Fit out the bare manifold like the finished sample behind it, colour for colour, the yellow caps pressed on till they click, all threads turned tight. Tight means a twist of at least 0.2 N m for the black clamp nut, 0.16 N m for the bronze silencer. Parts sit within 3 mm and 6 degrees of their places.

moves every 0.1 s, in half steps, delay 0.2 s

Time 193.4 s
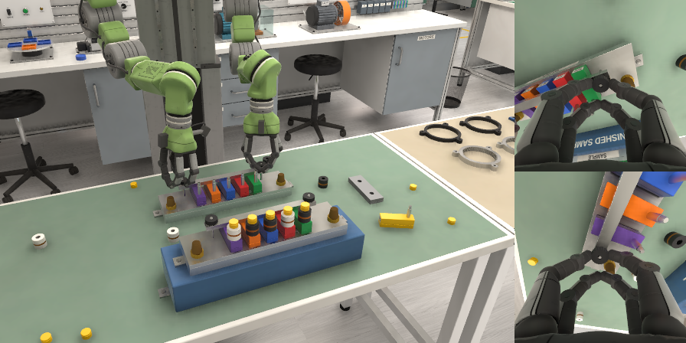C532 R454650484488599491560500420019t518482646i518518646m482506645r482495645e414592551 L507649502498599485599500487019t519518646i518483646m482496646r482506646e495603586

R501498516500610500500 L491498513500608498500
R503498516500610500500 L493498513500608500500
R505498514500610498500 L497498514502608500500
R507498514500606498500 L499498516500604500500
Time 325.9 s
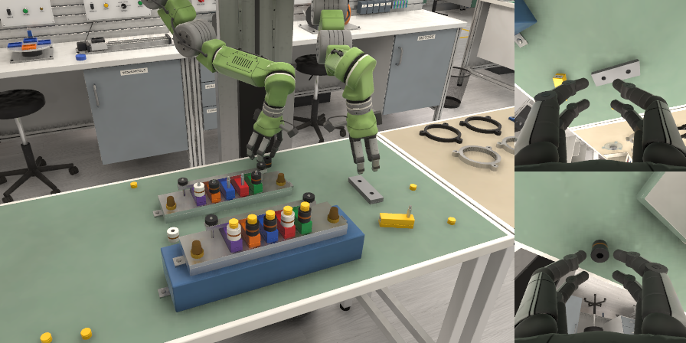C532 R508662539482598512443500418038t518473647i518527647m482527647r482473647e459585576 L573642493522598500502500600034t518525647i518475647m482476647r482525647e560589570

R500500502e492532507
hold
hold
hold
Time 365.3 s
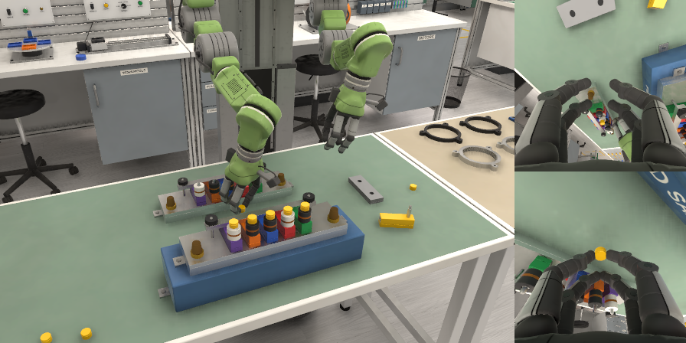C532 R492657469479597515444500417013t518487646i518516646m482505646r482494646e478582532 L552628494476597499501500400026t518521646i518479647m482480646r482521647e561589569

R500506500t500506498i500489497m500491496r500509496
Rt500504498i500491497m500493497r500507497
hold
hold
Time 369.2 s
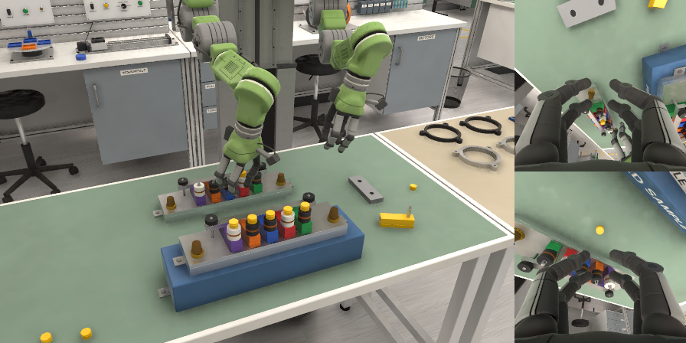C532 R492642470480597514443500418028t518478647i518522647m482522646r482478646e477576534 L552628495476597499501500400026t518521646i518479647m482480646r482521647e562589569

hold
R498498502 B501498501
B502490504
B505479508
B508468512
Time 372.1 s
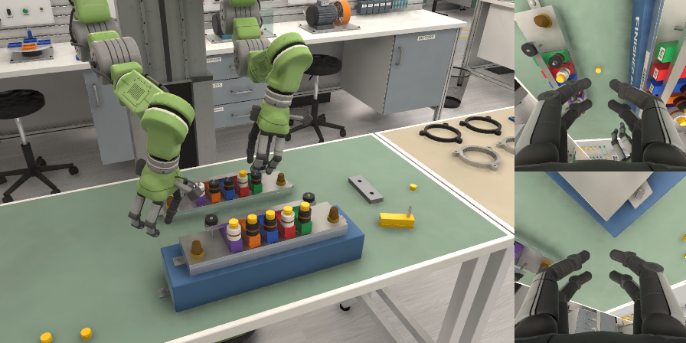C532 R451642433477597510459500409028t518478647i518522647m482522646r482478646e426575493 L506628468477597495520500402026t518521646i518479647m482480646r482521647e502589543

R456510449500450500500
R441514430500430500500
R434514421498420500500
R430514417498416500500
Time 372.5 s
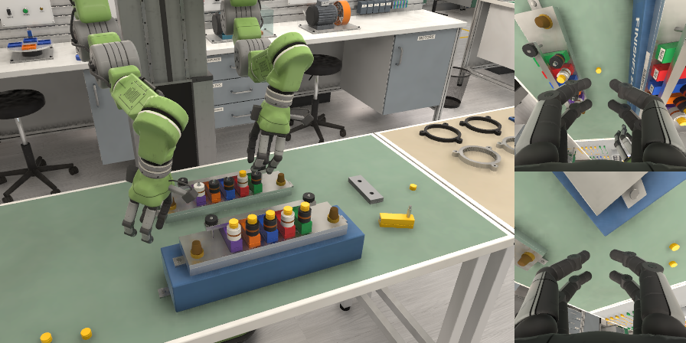C532 R446643426476597505479500402028t518478647i518522647m482522646r482478646e424578491 L506628469476597495520500402026t518521646i518479647m482480646r482521647e502589543

R432514417498414500500
R434514417498414500500
R436514416498416500500
R436514416498414500500
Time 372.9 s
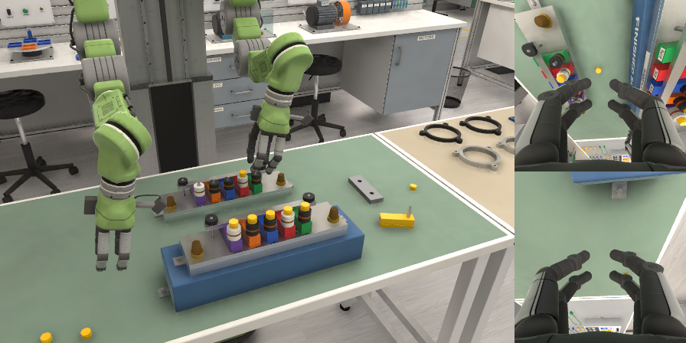C532 R431647408477597491540501408028t518478647i518522647m482522646r482478646e419584486 L506628468476597495520500402026t518521646i518479647m482480646r482521647e502589543

R436516418498414500500
R440514422496418500500
R447512434496426500500
R456512447498440500500
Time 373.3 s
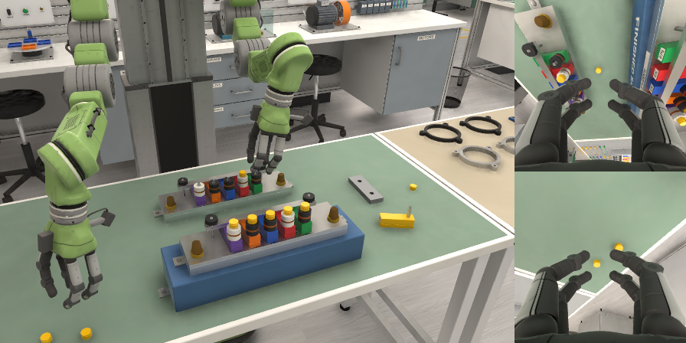C532 R418650389488597480587501450028t518478647i518522647m482522646r482478646e412586478 L506628468476597495520500402026t518521646i518479647m482480646r482521647e502589543

R476514470498464498500
R493516490
R500510502498498500500
R500502502
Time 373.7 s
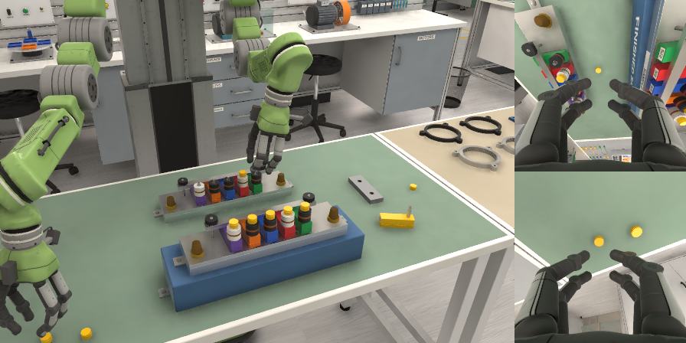C532 R409654377498597476600500491028t518478647i518522647m482522646r482478646e407583469 L506628468477597495520500402026t518521646i518479647m482480646r482521647e502589543

hold
hold
hold
R500508502
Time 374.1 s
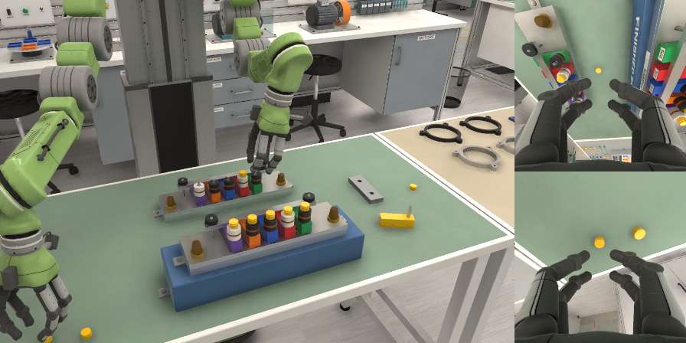C532 R409656377498597475600500492028t518478647i518522647m482522646r482478646e406583469 L506628468477597495520500402026t518521646i518479647m482480646r482521647e502589543

R500520502
R500532500
R500538500
R498530502
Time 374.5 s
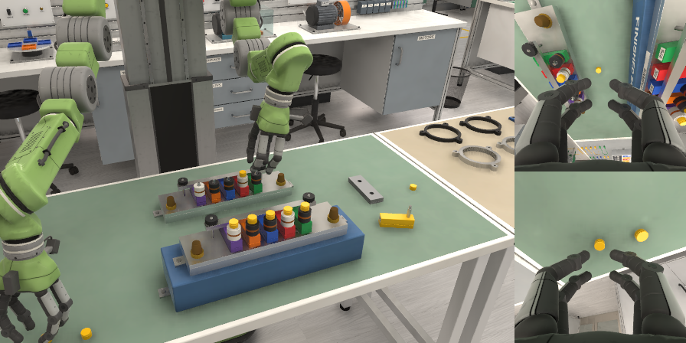C532 R409658377498597475600500492028t518478647i518522647m482522646r482478646e406583469 L506628468477597495520500402026t518521646i518479647m482480646r482521647e502589543

R500518502500498500500
R500506502
hold
R500502504
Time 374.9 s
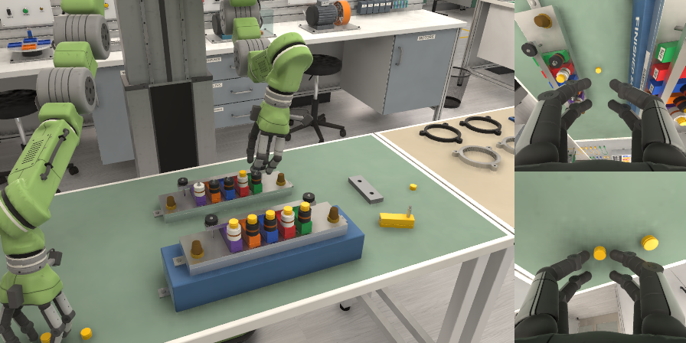C532 R409665376498597475600500493028t518478647i518522647m482522646r482478646e406583467 L506628468477597495520500402026t518521646i518479647m482480646r482521647e502589543

R500502504
hold
Rt501500500
Rt501503500i500498500m500498500r500502500
Rt500505500i500495500m500495500r500504500
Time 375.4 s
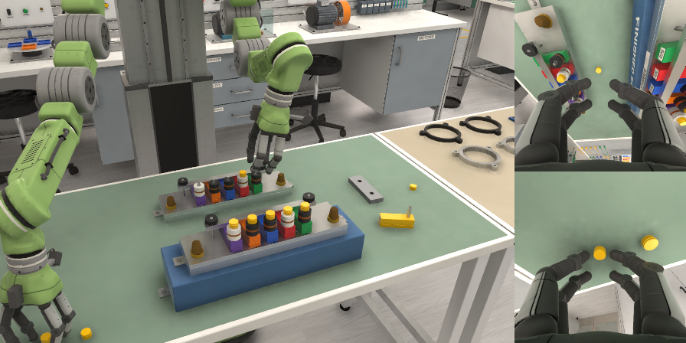C532 R409665376498597475600500493028t518478647i518522646m482522646r482478646e406583466 L506628468477597495520500402026t518521646i518479647m482480646r482521647e502589543

Rt500505500
Rt500505500i500495500m500495500r500504500
Rt500505500i500495500m500495500r500504500
Rt500505500i500495500m500495500r500504500
Rt500505500i500495500m500495500r500504500
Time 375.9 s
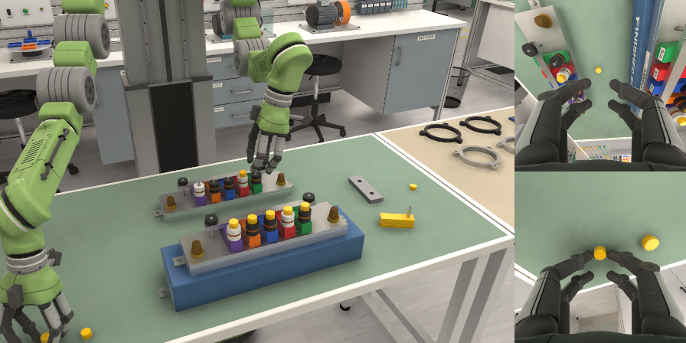C532 R409665376498597475600500493018t518483647i518517646m482517646r482482646e406583466 L506628468477597495520500402026t518521646i518479647m482480646r482521647e502589543

Rt500500499i500501500m500495500r500504500
Rt500500499m500495500r500504500
Ri500501499m500495500r500504500
Rm500495500r500504500
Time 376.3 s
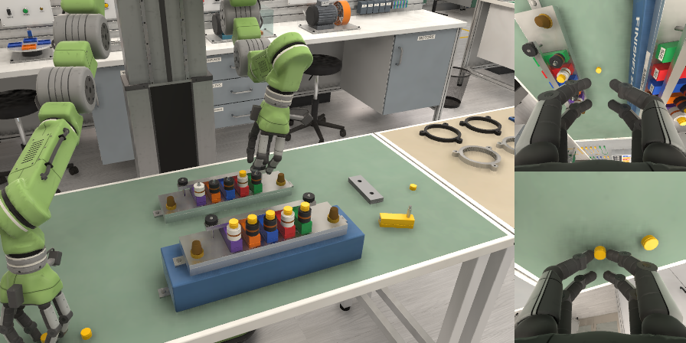C532 R409665376498597475600500493015t518485647i518516647m482511647r482487646e406583466 L506628469477597495520500402026t518521646i518479647m482480646r482521647e502589543

Rm500495500r500504500
Rr500505500
Ri500501500r500505500
Ri500499500m500498499r500501499
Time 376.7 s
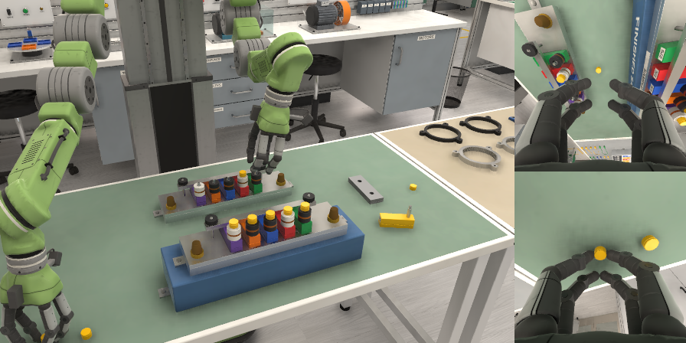C532 R409665376498597475600500493016t518484646i518517646m482506647r482491646e406583466 L506628468477597495520500402026t518521646i518479647m482480646r482521647e502589543

Rt500505498i500492497m500491495r500508496
Rt500510496i500485494m500483491r500515492
Rt500513494i500481492m500480489r500519490
R500498504t500513495i500483493
R500482504
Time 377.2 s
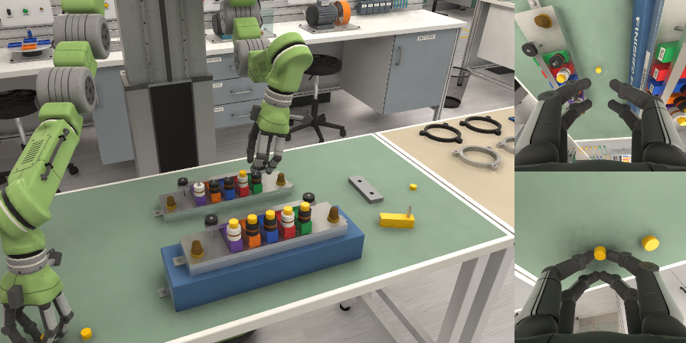C532 R409665376498597475600500493014t518485646i518515646m482505646r482493646e406583466 L506628468477597495520500402026t518521646i518479647m482480646r482521647e502589543

R505466510500498500500t500510496i500486495m500485492r500515492
R525460536500490500500t500506498i500492498m500490496r500509496
R543464569500480500500t500505498i500493498m500491496r500508496
R555468588500472500500t500507498i500490497m500489495r500511496
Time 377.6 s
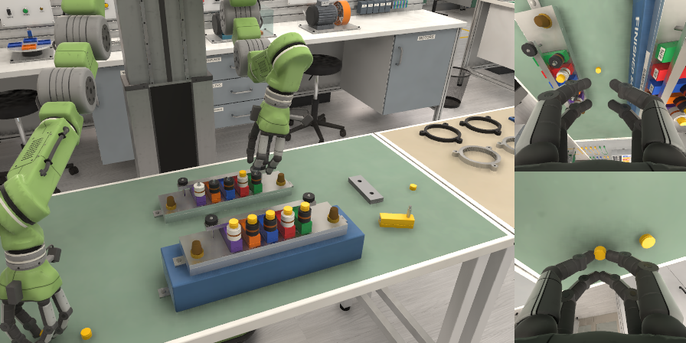C532 R409663377498597476600500493012t518486646i518514645m482504646r482493646e406583468 L506628468477597495520500402026t518521646i518479647m482480646r482521647e502589543

R561474596500470500500t500508497i500488495m500487493r500513494
R563478598500470500500t500510496i500486494m500485492r500515493
R561480596502470500500t500511495i500484493m500483491r500516491
R561480596502470500500t500512495i500483493m500482490r500518491
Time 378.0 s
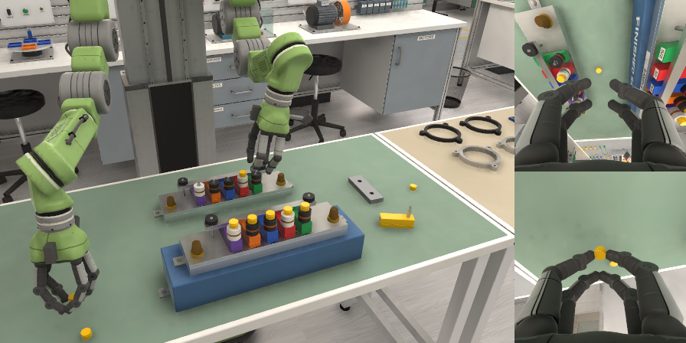C532 R418656391502597475600500509013t518486646i518515646m482504646r482493646e409592487 L506628469476597495520500402026t518521646i518479647m482480646r482521647e502589543

R561482596502468500500
R561480596502468500500r500518491
R561480598502470498500
R561480598502470498500
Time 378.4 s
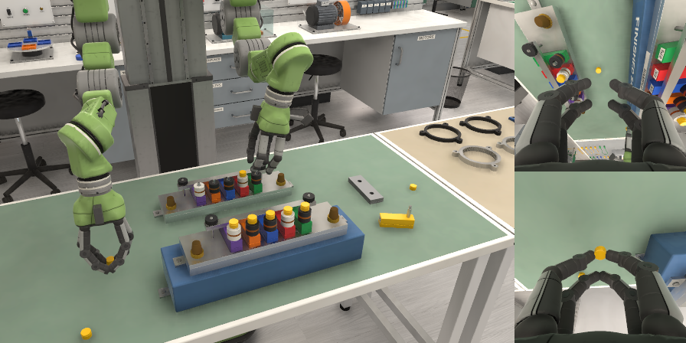C532 R433651415508597476594501534012t518486646i518515645m482504646r482493646e410596504 L506628468476597495520500402026t518521646i518479647m482480646r482521647e502589543

R561480598502468500500
R559480598502468500500
R561480598502470498500
R561480598502470498500
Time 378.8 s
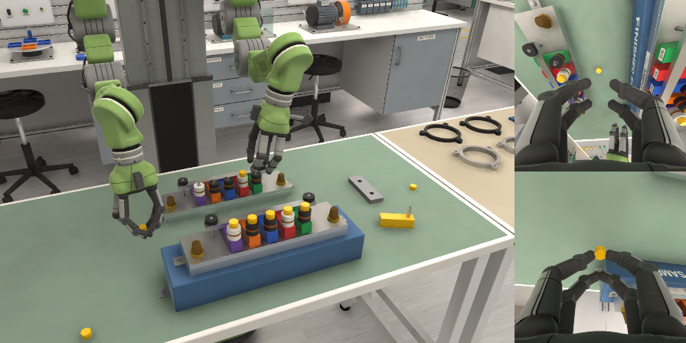C532 R447646436513597479584501554012t518486646i518515645m482504646r482493646e408597519 L506628469476597495520500402026t518521646i518479647m482480646r482521647e502589543

R559482598502468500500
R559480598502468500500
R557482596502470500500
R553484588502472498500
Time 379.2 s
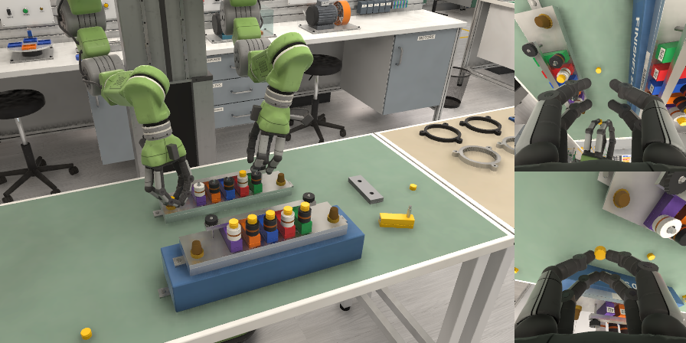C532 R458643454517597482572501570012t518486646i518515645m482504646r482493646e404596529 L506628468476597495520500402026t518521646i518479647m482480646r482521647e502589543

R546488575502478498500
R527502546502486500500
R511514519
R502512506
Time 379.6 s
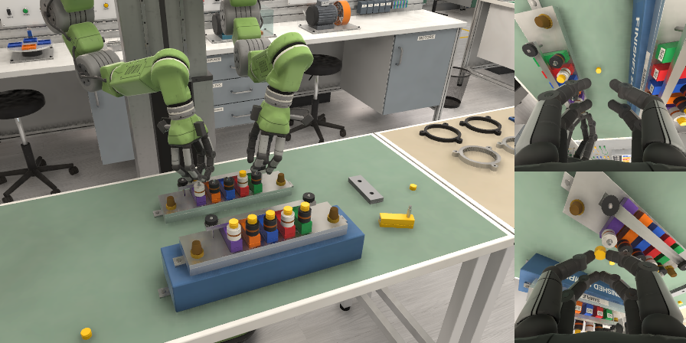C532 R470639473520597486556501583012t518486646i518515645m482504646r482493646e400594532 L506628469476597495520500402026t518521646i518479647m482480646r482521647e502589543

R500504502502498498500
hold
R500500502
hold
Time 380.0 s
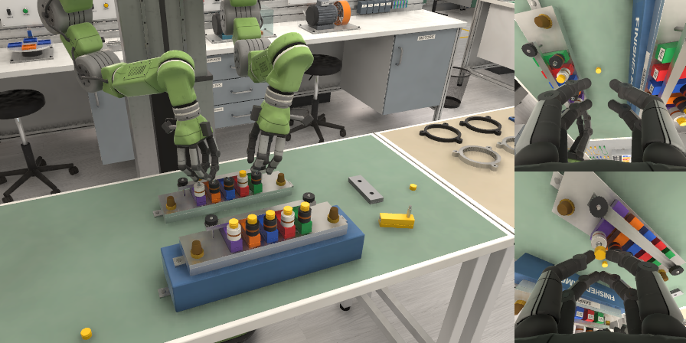C532 R473641477520597487552500585012t518486646i518515645m482504646r482493646e400595532 L506628468476597495520500402026t518521646i518479647m482480646r482521647e502589543

hold
R496500502
R492502501498500500500
R494506500
R498508502
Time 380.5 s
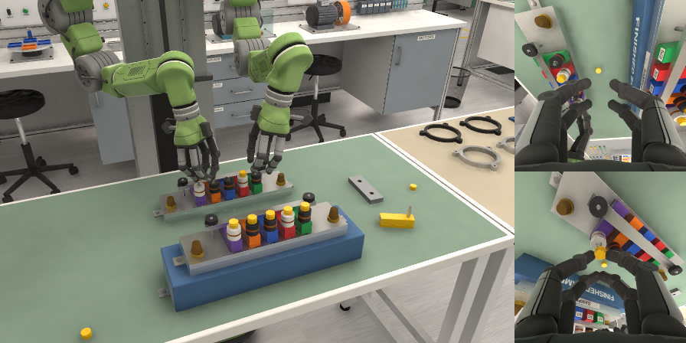C532 R473641477521597488551500586012t518486646i518515645m482504646r482493646e400595532 L506628469476597495520500402026t518521646i518479647m482480646r482521647e502589543

R498508502
R500508502
R500508502
R498510502
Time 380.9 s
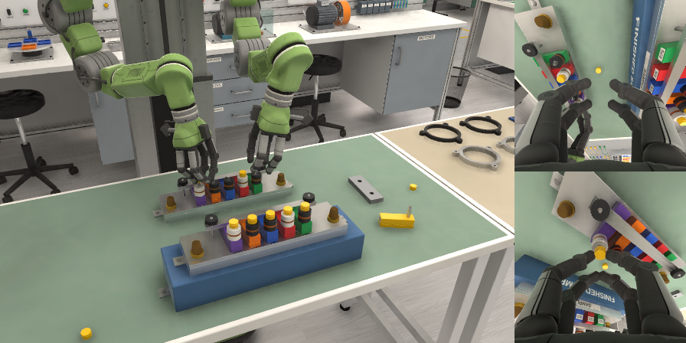C532 R472643477521597487551500586012t518486646i518515645m482504646r482493646e399595533 L506628469476597495520500402026t518521646i518479647m482480646r482521647e502589543

R498510502
hold
Rt500506498m500481490r500519491
Rt500501500i500498500m500487495r500512495
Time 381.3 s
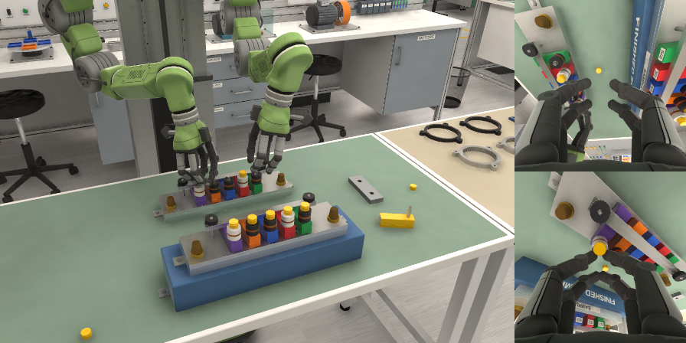C532 R472645477521597487552500586000t518493643i518506642m482504646r482493646e399596533 L506628469476597495520500402026t518521646i518479647m482480646r482521647e502589543

Rt500497504i500509505m500500501r500503501
Rt500494503i500508504m500501500r500501500
Rt500499501i500500501m500493497r500507497
Rt500502498i500494497m500490495r500509495
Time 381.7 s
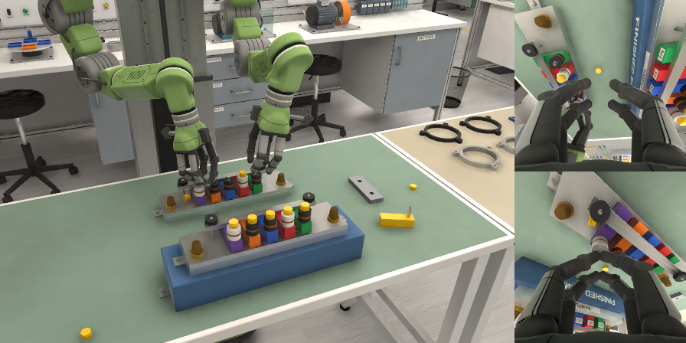C532 R472645477521597487552500586000t518493644i518507643m482504647r482493647e399596533 L506628468476597495520500402026t518521646i518479647m482480646r482521647e502589543

Rt500506498i500490497m500488495r500511495
Rt500506498i500492497m500487494r500512495
Rt500502499i500498499m500492496r500507496e500518500
Rt500493501i500508501m500505499r500496499
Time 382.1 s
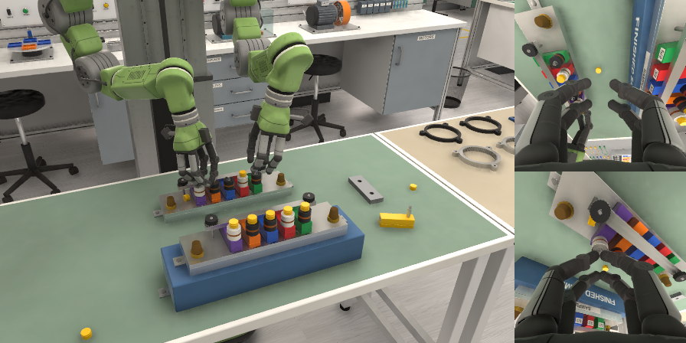C532 R472645477521597487551500586000t518492645i518507644m482505647r482493646e399596533 L506628468476597495520500402026t518521646i518479647m482480646r482521647e502589543

Rt500486502i500515503m500515500r500487500
Rt500485502i500516503m500517500r500486500
Rr500488501
Rt500496500
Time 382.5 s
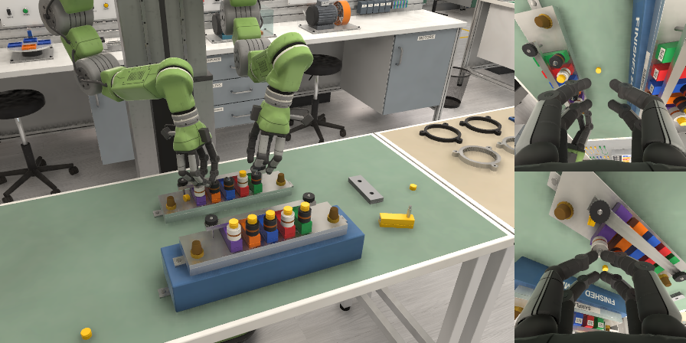C532 R472645477521597487551500586008t518487646i518511645m482508646r482490646e399597533 L506628468476597495520500402026t518521646i518479647m482480646r482521647e502589543

hold
hold
R500488500 L512500505500496500500
R498472500 L531500508500490500500
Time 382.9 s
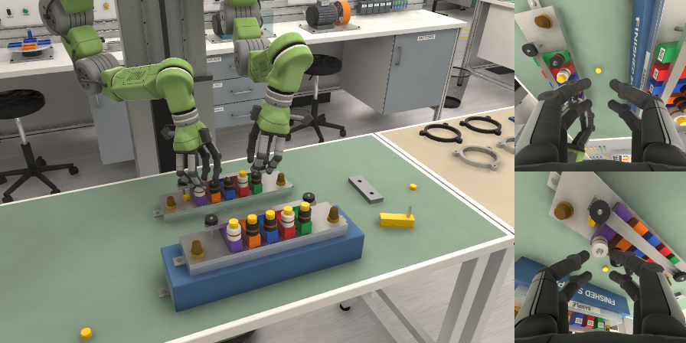C532 R472645477521597487551500586028t518478647i518522647m482522646r482478646e399597533 L506628468476597495520500402026t518521646i518479647m482480646r482521647e502589543

R493454486500502500500e510494495 L549498512500484500500
R484444467500504500500e517494487 L563498517500480500500
R474464440500506500500 L557500516500484500500
R464496418500508500500 L537500511500490500500
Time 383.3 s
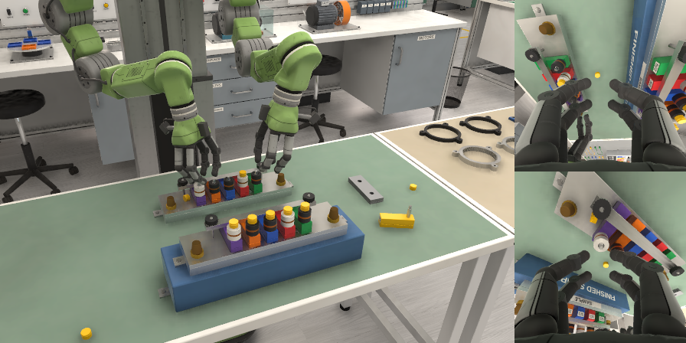C532 R471639476521597487552500585028t518478646i518522647m482522646r482478647e400596532 L512628470477597493526500404026t518521646i518479647m482480646r482521647e503589544

R457516407500510500500 L518500505500494498500
R455520405498510500500
R455520405498510500500 L498498502
R455518405498510500500
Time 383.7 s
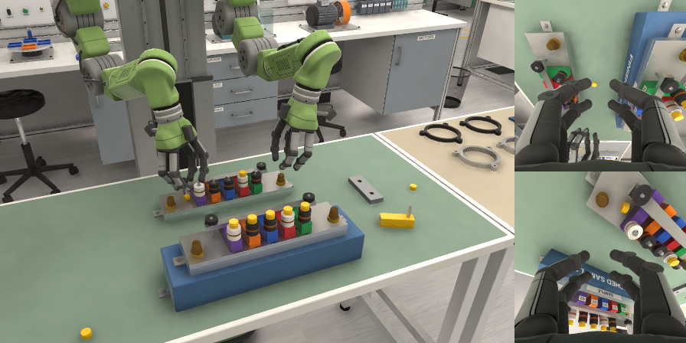C532 R465636462521597486556500583028t518478646i518522647m482522646r482478647e406596527 L521628472477597491535500406026t518521646i518479647m482480646r482521647e505589545

R457518407498510500500
R457520407498508500500
R457520405498510500500
R457518405498510502500
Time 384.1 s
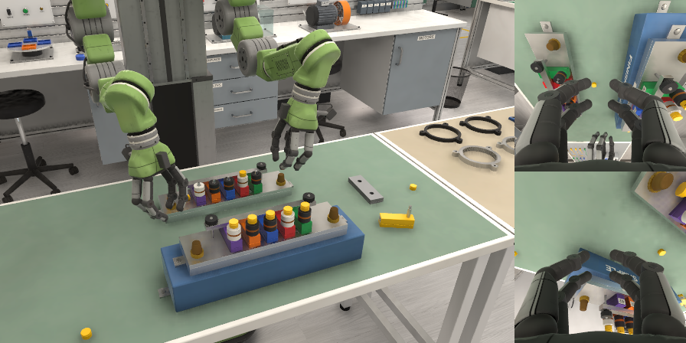C532 R454641439520597485562499578028t518478646i518522647m482522646r482478647e410597516 L521628472478597491535500406026t518521646i518479647m482480646r482521647e505589545

R457518405498510502500
R457518405498510500500
R457518407498510500500
R457518407496510500500
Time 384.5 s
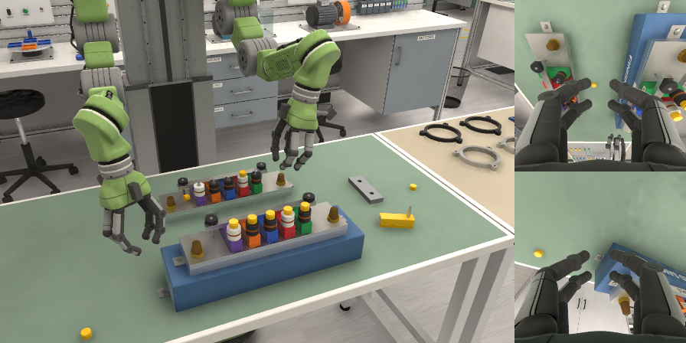C532 R445645417518597484568499574028t518478646i518522647m482522646r482478647e412595501 L522628472478597491535500406026t518521646i518479647m482480646r482521647e505589545

R459518407496510500500
R459518407498510500500
R464518416498508502500
R469516430498506502500
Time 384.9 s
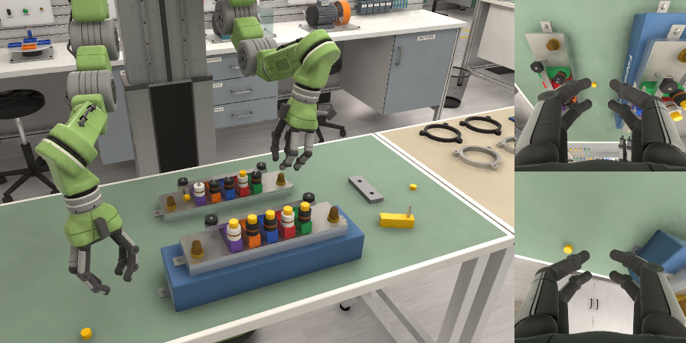C532 R437649399518597483572499569028t518478646i518522647m482522646r482478647e411590484 L521628472478597491535500406026t518521646i518479647m482480646r482521647e505589545

R481516457496504500500
R493516484496502500500
R500514502
R502504502
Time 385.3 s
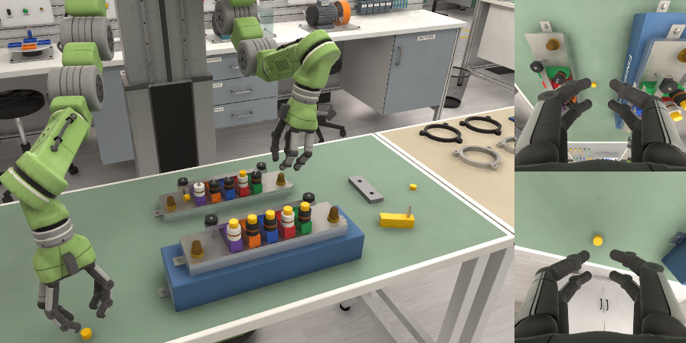C532 R429653381517597482576499565028t518478646i518522647m482522646r482478647e410583469 L521628472478597491535500406026t518521646i518479647m482480646r482521647e505589545

hold
R500500502
hold
hold
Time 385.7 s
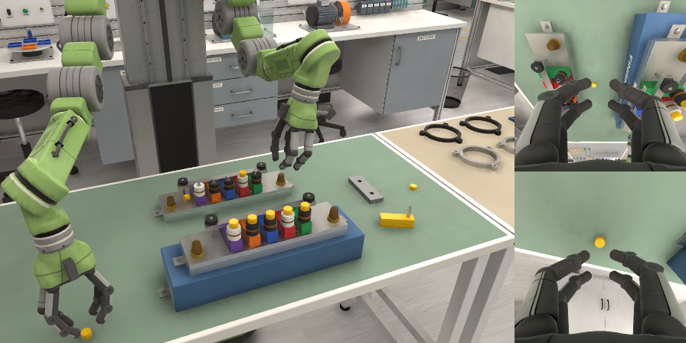C532 R429655381516597481576500565028t518478646i518522647m482522646r482478647e410583469 L521628472478597491535500406026t518521646i518479647m482480646r482521647e505589545

hold
R500508502
R500520502
R502532500
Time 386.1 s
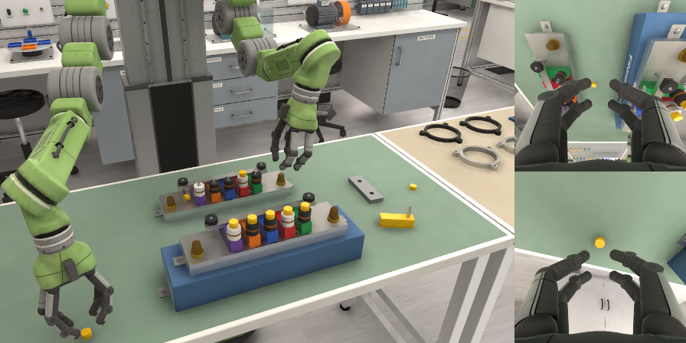C532 R429656381516597481576500565028t518478646i518522647m482522646r482478647e410583469 L521628472478597491535500406026t518521646i518479647m482480646r482521647e505589545

R502540502502500500500
R500530502
R498516502
R500506502
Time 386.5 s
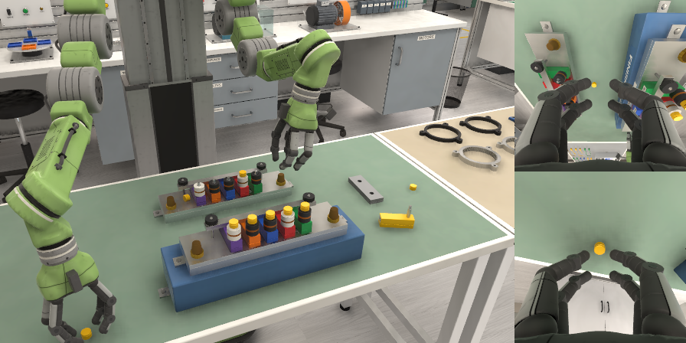C532 R429663380516597482576500565028t518478646i518522647m482522646r482478647e411583467 L521628472478597491535500406026t518521646i518479647m482480646r482521647e505589545

R500502504
hold
Rt500501500
hold
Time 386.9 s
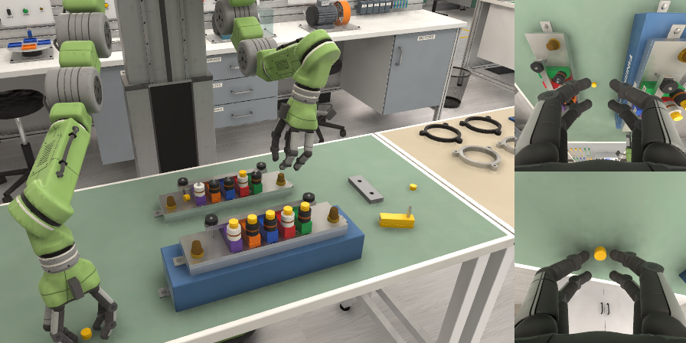C532 R429665380516597482576500565028t518478646i518522646m482522646r482478647e411583466 L521628472478597491535500406026t518521646i518479647m482480646r482521647e505589545

hold
Rt500505500i500496500m500496500r500505500
hold
Rt500505500m500496500r500505500
Rt500505500i500496500m500496500r500505500
Ri500496500m500496500r500505500
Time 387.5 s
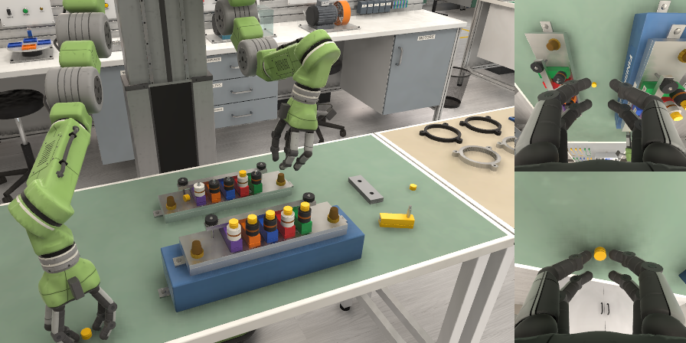C532 R429665380516597482576500565022t518481646i518520646m482520646r482481647e411583466 L521628472478597491535500406026t518521646i518479647m482480646r482521647e505589545

Rt500505500i500496500m500496500r500505500
Rt501500500i500501500m500496500r500505500
Ri500501500m500496500r500505500
Rt500499500m500496500r500505500
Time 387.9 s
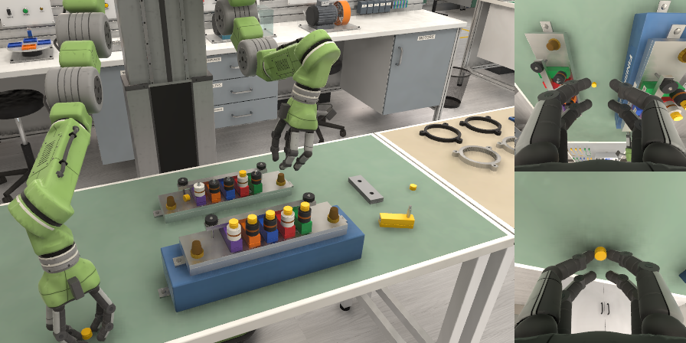C532 R429665380516597482576500565016t518485647i518517647m482515646r482486647e411583466 L521628472478597491535500406026t518521646i518479647m482480646r482521647e505589545

Rm500496500r500505500
Rm500496500r500505500
Rm500496500r500504500
Rm500496500
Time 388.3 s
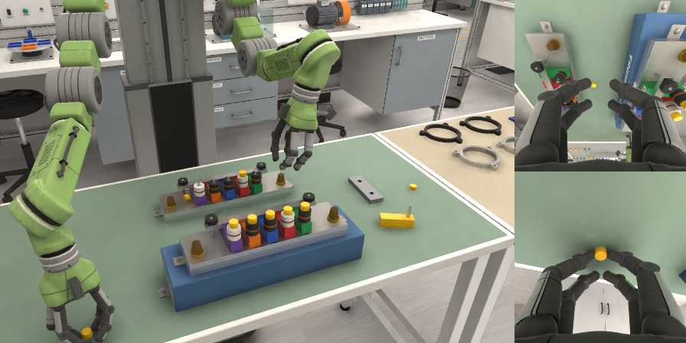C532 R429665380516597482576500565016t519485647i518518646m482511646r482491647e411583466 L521628472478597491535500406026t518521646i518479647m482480646r482521647e505589545

Rm500495500
Rt500504499i500495499m500495498r500506498
Rt500509497i500488496m500489494r500513493
Rt500514494i500481492m500482490r500520489
Ri500481492m500482490r500520489
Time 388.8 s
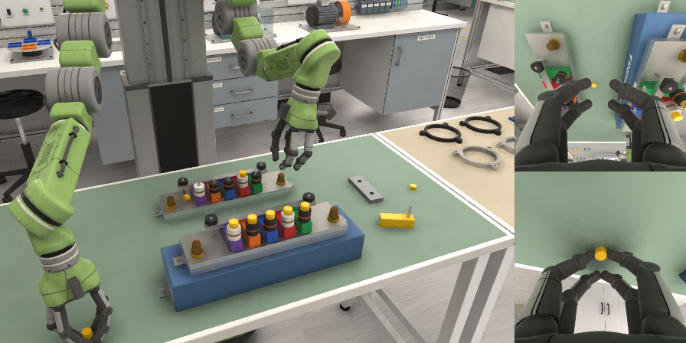C532 R429665380516597482576500565017t518485647i518518646m482508647r482494647e411583466 L521628472478597491535500406026t518521646i518479647m482480646r482521647e505589545

R500490504t500513494i500481492m500481490r500520489
R500474504t500511496i500483494m500483492r500518491
R507454516498494500500t500507497i500489496m500489495r500512494
R519438537498480500500t500505499i500492498m500492497r500509496
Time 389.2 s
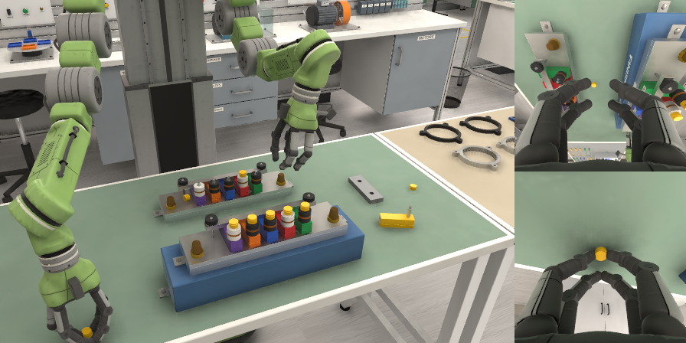C532 R429665380516597482576500565012t518487646i518516646m482507646r482496646e411583466 L521628472478597491535500406026t518521646i518479647m482480646r482521647e505589545

R535444566500464500500t500506498i500491497m500491496r500510495
R547462589500448500500t500508497i500489496m500489495r500512494
R552478604502440502500t500510496i500487495m500487494r500514493
R556484608502438500500t500511495i500485494m500485492r500516492
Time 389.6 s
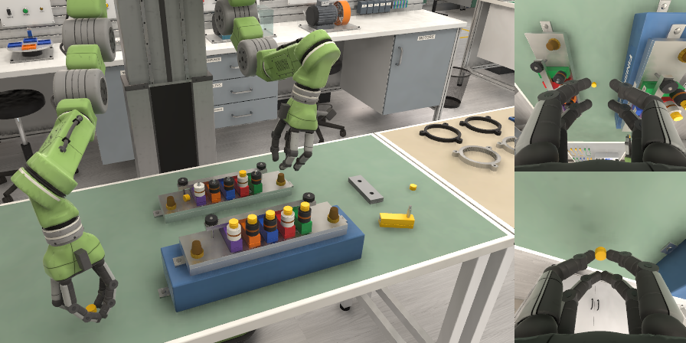C532 R433654388518597483566501575013t518486647i518516646m482507646r482496646e411587475 L521628472478597491535500406026t518521646i518479647m482480646r482521647e505589545

R554486606502438500500t500512495i500483493m500483492r500518491
R552486606502438500500t500513494i500481492m500481490r500520489
R552484606502436500500
R552484606502436500500
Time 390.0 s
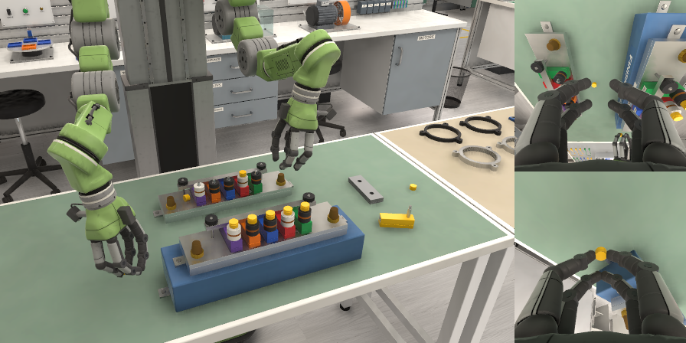C532 R443650408523597491532501595013t518487646i518516646m482507646r482496646e413593491 L521628472478597491535500406026t518521646i518479647m482480646r482521647e505589545

R550484609504438500500
R550484607504438500500
R550484607502436500500
R548484607502438500500
